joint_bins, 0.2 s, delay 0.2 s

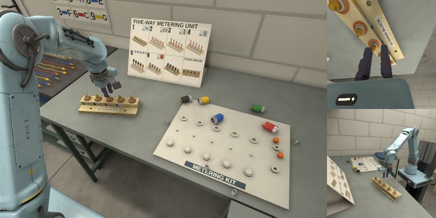R joints -21 30 -2 97 -15 61 -87, 550 178 110, 1 1 -100, -100 0 -1, 19. Torso joints 446. Base. Camera 118 -313 599, 63 33 -70, 42 -91 -5

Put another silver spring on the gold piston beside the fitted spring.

147 125 128 133 129 125 109 68 128 128 128 128
